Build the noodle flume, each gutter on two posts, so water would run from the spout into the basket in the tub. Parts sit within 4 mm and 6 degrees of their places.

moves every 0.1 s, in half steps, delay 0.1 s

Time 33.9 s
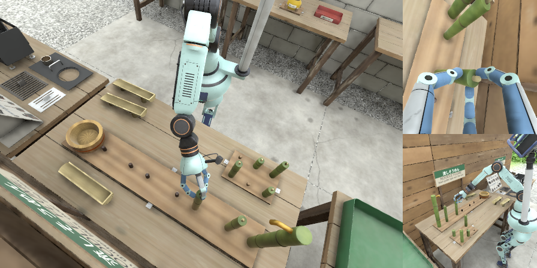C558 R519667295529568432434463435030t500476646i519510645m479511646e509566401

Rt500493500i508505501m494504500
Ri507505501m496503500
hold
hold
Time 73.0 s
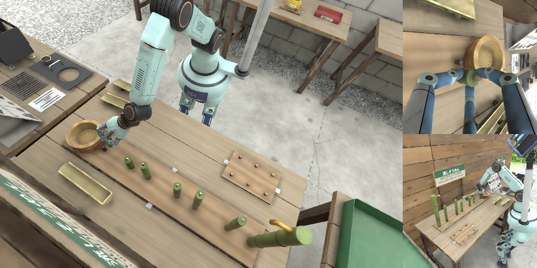C558 R418688358435576499461468586026t500479646i518510646m481510646e486572405

R497500499501500502500
R481502495505500509500
R465506488507500515500
R464512487508500516500
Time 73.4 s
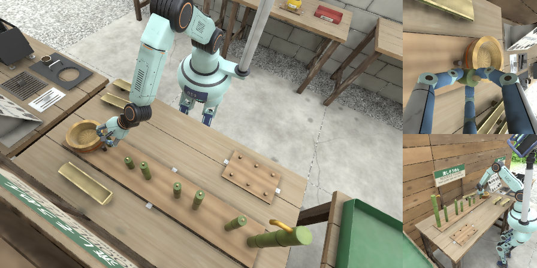C558 R417688357433574500462466586026t500479646i518510646m481510646e486573404

R471514490505500513500
R484516496502500508500
R495520499
R499524498
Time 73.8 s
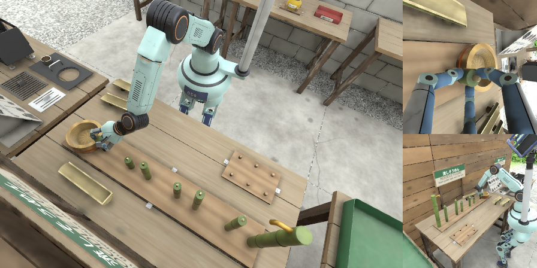C558 R410691355426568503466459584026t500479646i518510645m481510646e483580400

R500528500
R500530500
R501532502
R500520500
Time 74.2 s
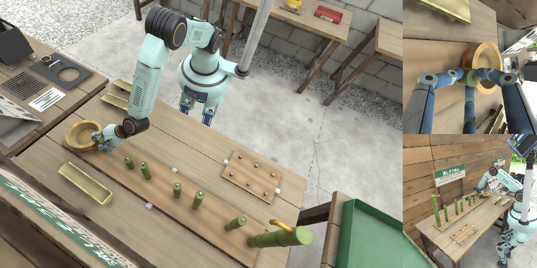C558 R410696355426567503466459584026t500479646i518510646m481510646e482584397

hold
hold
R501500502t500507497i496497498m507494496
Rt500502499i499499499m503498499
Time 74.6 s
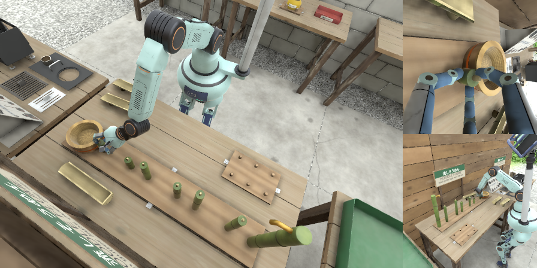C558 R410699355426567503466459584026t500479646i518510646m481510646e481586396

Rt500499500i501501500m499501500
Rt500497500i503502500m497502500
Rt500495500i504502500m496502500
Rt500492500i507504500m493504500
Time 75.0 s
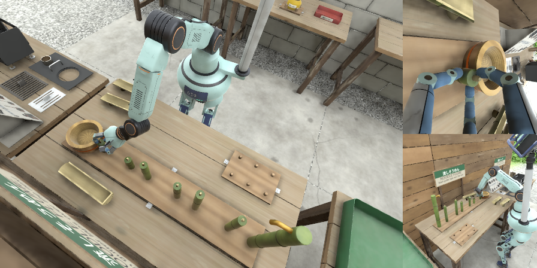C558 R410699355426567503466459584030t500477646i520511646m479511646e481586397

Rt500494501i506504501m495503500
hold
hold
hold
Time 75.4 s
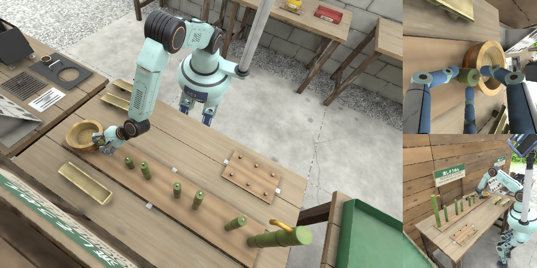C558 R410699355426567503466459584044t500470646i526514646m474515646e481586397

R518480499
R535462496504496500500t500505500i496498500m504498500
R535462493515482502500
R525472492524466504500t500505500i496498500
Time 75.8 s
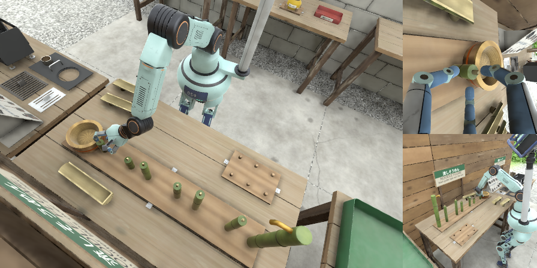C558 R415694354426567502463456582041t500472647i525514647m475514646e484582397

R510486489528460504500t500503499i496498499m503498499
R500496488529460506500t500509497i489494496m510494496
R497500490530460508500t500503499i497498499m503499499
R497500490530460508500t500506499i493496498m507497498
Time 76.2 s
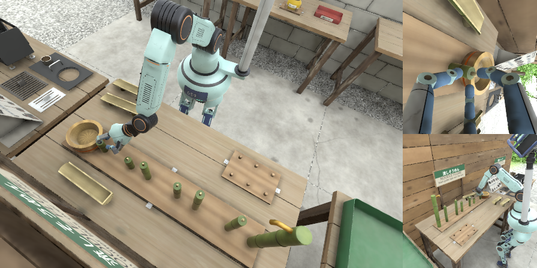C558 R417691352424564494444439557025t500479645i517510645m482510644e487578399

R497500490530460508500t500495502i505503503m496503503
R497500490531460509500i505503502
R494500490531460509500
R494500490531460509500
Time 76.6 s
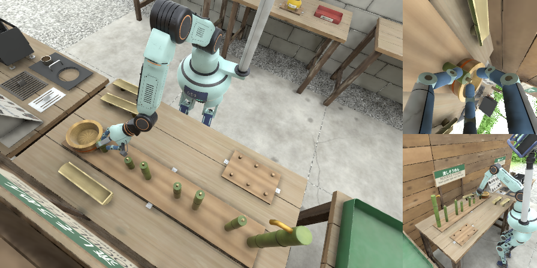C558 R416691350423562485437426522031t500476646i520512646m480512647e486578399

R495500491531460509500m499500500
R497500490531460509500
R497502490529462510500
R496500489531462512500
